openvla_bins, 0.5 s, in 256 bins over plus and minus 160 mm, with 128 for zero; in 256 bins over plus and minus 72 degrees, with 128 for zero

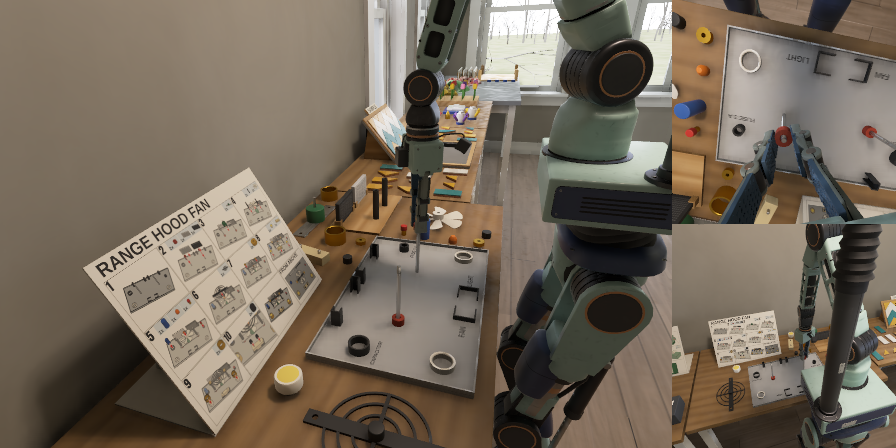R 180 -8 904, 5 90 44, 9 43 -90, 21. Base. Camera 535, -5 -90 -44

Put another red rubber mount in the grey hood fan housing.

130 155 141 129 128 128 29 128 128 128
